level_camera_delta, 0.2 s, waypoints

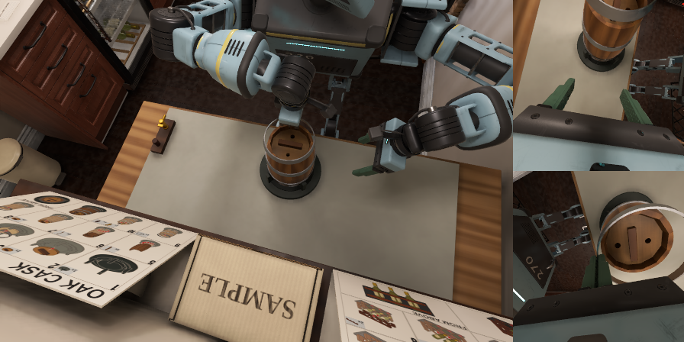R 33 661 405, 5 98 21, -28 21 -94, 2. L 197 688 292, -47 87 14, 28 -1 96, 84. Base. Camera 929, -10 93 35, 99 11 0

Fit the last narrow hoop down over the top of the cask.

R505509503500499499498 L499500500 B500500500
